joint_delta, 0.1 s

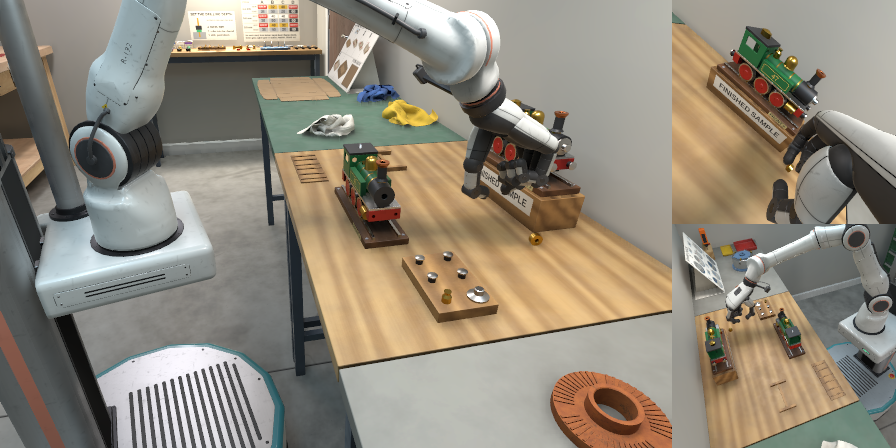R joints 37 23 91 21 44 -64, 649 -333 936, 1 0 -100, 100 -8 1, 14, tips 25 41 155, 25 91 156, 9 62 105, -14 57 94, -30 56 84. Torso joints 422. Base. Camera 89 -829 1260, 39 79 -48, 90 -44 1

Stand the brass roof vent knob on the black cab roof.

R488511499452435643502t500498500i499503500m500500500r500500500l500500500 B500500500
